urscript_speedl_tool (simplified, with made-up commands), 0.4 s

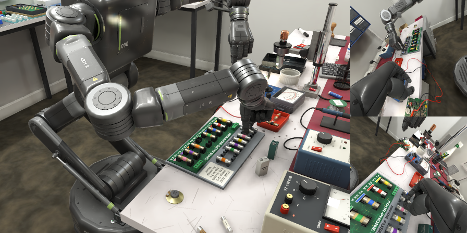R 203 483 712, -1 100 0, 57 0 82, 0, tips 15 37 124, 16 57 125, 6 44 70, -10 40 62, -21 39 56. L 205 404 1019, 0 100 0, 0 0 100, 3, tips 15 -34 124, 16 -59 125, 6 -44 74, -10 -40 66, -21 -39 60. Base. Camera 516, 0 53 85, 100 1 0

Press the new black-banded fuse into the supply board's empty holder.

right: speedl(in_tool([0.093, -0.125, -0.039, 0.00, 0.00, 0.00]), a=5)
right: rq_move(255)
right: set_thumb([0.000, 0.000, 0.000])
right: set_index([0.000, 0.000, 0.000])
right: set_middle([0.000, 0.000, -0.007])
right: set_ring([0.000, 0.002, -0.004])
right: set_little([0.000, 0.002, 0.000])
left: speedl(in_tool([-0.001, 0.001, 0.000, 0.00, 0.00, 0.00]), a=5)
left: rq_move(247)
left: set_thumb([0.000, 0.000, 0.000])
left: set_index([0.000, 0.000, 0.000])
left: set_middle([0.000, 0.000, 0.000])
left: set_ring([0.000, 0.000, 0.000])
left: set_little([0.000, 0.000, 0.000])
set_base([0.000, 0.000, 0.000])
